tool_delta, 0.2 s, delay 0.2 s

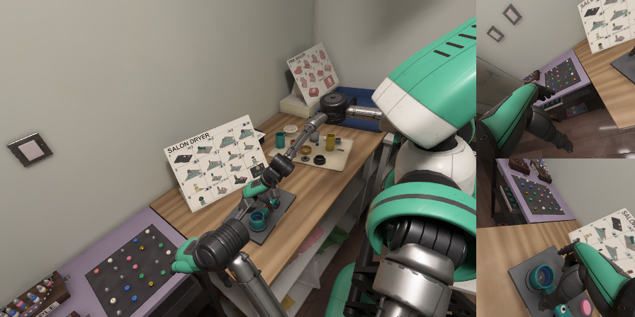R -38 692 610, 0 100 0, -99 1 16, 71, tips 15 -12 123, 15 106 124, 6 43 75, -10 40 66, -22 39 59. L -150 521 294, 0 100 0, 85 0 -52, 96, tips 15 12 123, 21 -106 124, 4 -106 125, -13 -107 122, -28 -104 102. Base. Camera 799, -9 59 80, 99 15 0

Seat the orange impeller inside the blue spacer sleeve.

R447485495500500504474t500520502i500485502m500500500r500500500l500500500 L500500500 B500500500
